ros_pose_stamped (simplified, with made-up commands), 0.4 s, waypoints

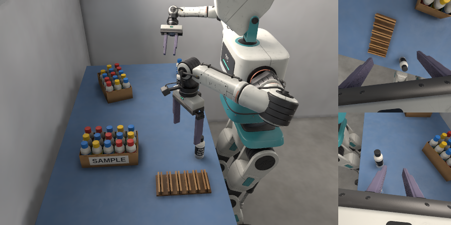R 354 -461 170, 16 70 -69, 97 -24 -2, 46. L 360 300 213, 0 0 -100, 42 -91 0, 128. Base. Camera 501 1133 919, -7 -80 -60, -100 9 0
right_pose: {position: {x: 0.3543, y: -0.4610, z: 0.1704}, orientation: {x: -0.728, y: -0.562, z: -0.303, w: 0.249}}
right_gripper: {position: 0.0457}
left_pose: {position: {x: 0.3605, y: 0.2998, z: 0.2134}, orientation: {x: 0.976, y: 0.217, z: 0.000, w: 0.002}}
left_gripper: {position: 0.1280}
base: {forward: 0.0000, left: 0.0000, turn_left: 0.000}

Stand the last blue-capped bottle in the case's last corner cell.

right_pose: {position: {x: 0.2911, y: -0.4838, z: 0.1551}, orientation: {x: -0.653, y: -0.638, z: -0.292, w: 0.284}}
left_pose: {position: {x: 0.3605, y: 0.2997, z: 0.2135}, orientation: {x: 0.976, y: 0.217, z: 0.000, w: 0.001}}
